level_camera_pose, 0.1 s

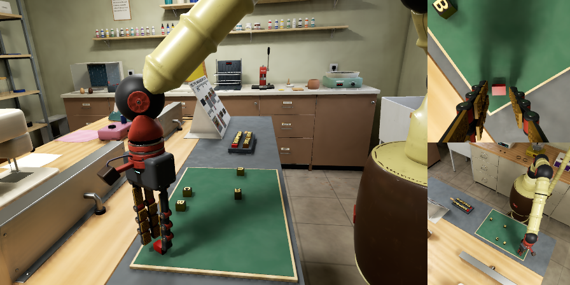R -126 349 466, 1 100 0, 78 -1 -62, 35. Base. Camera 400, -1 32 95, 100 4 0
R469587366501600500578499438035 B500500500

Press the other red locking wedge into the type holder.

R468589366500600499578499438018
